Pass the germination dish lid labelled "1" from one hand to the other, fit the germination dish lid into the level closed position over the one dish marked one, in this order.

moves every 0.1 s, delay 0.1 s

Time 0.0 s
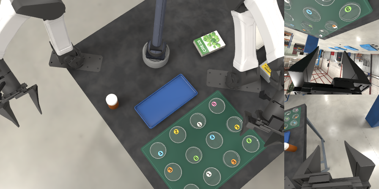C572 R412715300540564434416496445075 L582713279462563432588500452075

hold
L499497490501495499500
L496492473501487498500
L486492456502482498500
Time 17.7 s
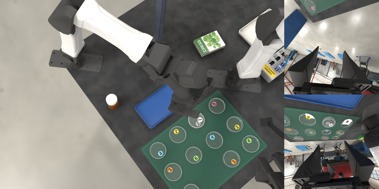C572 R540709308560571463549504587074 L582689251483578439598518495075

hold
hold
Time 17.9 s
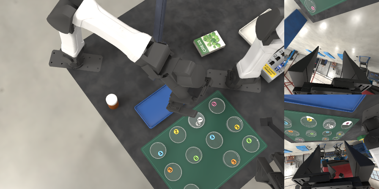C572 R540711309559572463549504587074 L582689251483578439598518495075

hold
R501496501
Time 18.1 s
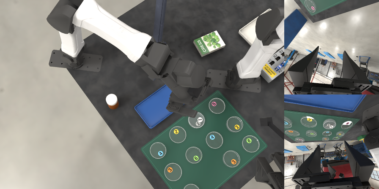C572 R540711309559572463549504587074 L582689251483578439598518495075

hold
hold
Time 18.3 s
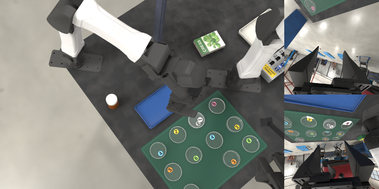C572 R540711309559572463549504587074 L582689251483578439598518495075

hold
hold
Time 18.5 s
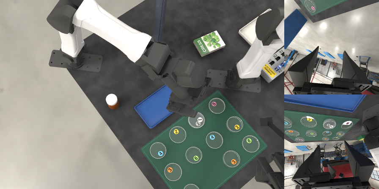C572 R540711309559572463549504587074 L582689251483578439598518495075

hold
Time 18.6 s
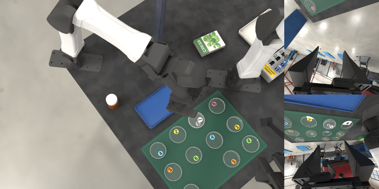C572 R540711309559572463549504587074 L582689251483578439598518495075

hold
hold
hold
hold
L504489496
done
